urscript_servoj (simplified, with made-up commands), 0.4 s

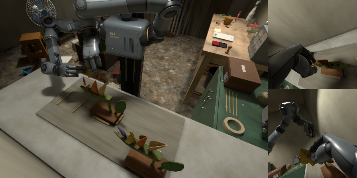R joints 50 88 -78 115 25 59 105, 440 -119 234, -47 86 -18, 70 49 52, 0, tips 17 40 123, 24 52 124, 6 53 123, -13 42 56. L joints 134 46 -102 90 -79 90 -96, 504 2 318, -7 12 -99, -92 -40 2, 14, tips 17 -31 123, 25 -62 125, 6 -62 124, -13 -40 67. Torso joints 613. Base. Camera 935 305 691, -68 -18 -71, -29 96 4
right: servoj([0.8750, 1.5394, -1.3629, 2.0085, 0.4279, 1.0372, 1.8335])
right: rq_move(255)
right: set_thumb([0.017, 0.040, 0.123])
right: set_index([0.024, 0.052, 0.124])
right: set_middle([0.006, 0.053, 0.123])
right: set_ring([-0.013, 0.042, 0.056])
left: servoj([2.3444, 0.7963, -1.7736, 1.5711, -1.3864, 1.5650, -1.6780])
left: rq_move(217)
left: set_thumb([0.017, -0.031, 0.123])
left: set_index([0.025, -0.062, 0.125])
left: set_middle([0.006, -0.062, 0.124])
left: set_ring([-0.013, -0.040, 0.067])
set_torso([0.613])
set_base([0.000, 0.000, 0.0000])

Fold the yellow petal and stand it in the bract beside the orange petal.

right: servoj([0.8622, 1.5769, -1.3377, 2.1574, 0.8262, 0.7110, 1.8180])
right: set_thumb([0.019, 0.059, 0.115])
right: set_index([0.023, 0.040, 0.119])
right: set_middle([0.006, 0.046, 0.120])
right: set_ring([-0.014, 0.043, 0.056])
left: servoj([2.4708, 0.6436, -1.8468, 1.8312, -1.5574, 1.5609, -0.9801])
left: set_index([0.025, -0.061, 0.125])
set_base([0.000, 0.000, 0.0002])
